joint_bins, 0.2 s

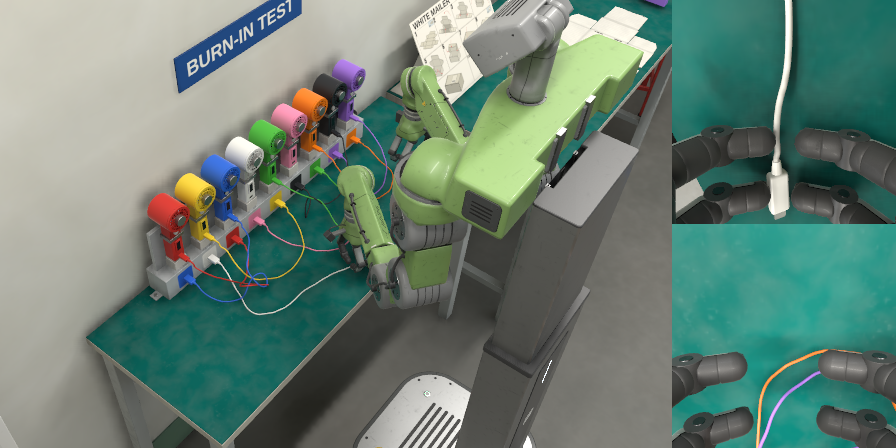R joints 22 -14 49 80 115 154 3, 430 -341 109, 0 0 -100, 1 100 0, 38, tips 18 -27 131, 18 27 130, -18 27 130, -18 -27 131. L joints -37 -3 28 74 124 143 -43, 362 -16 6, -16 12 -98, 90 -40 -19, 10, tips 18 13 130, 18 -13 130, -18 -15 131, -18 13 130. Torso joints 760. Base. Camera -345 1065 1531, 40 -55 -73, -79 -61 3

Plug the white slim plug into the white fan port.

128 128 128 128 128 128 128 78 128 128 128 128 128 128 128 128 128 128 128 128 128 127 128 129 128 128 128 20 128 128 128 128 128 128 128 128 128 128 128 128 128 128 128 128
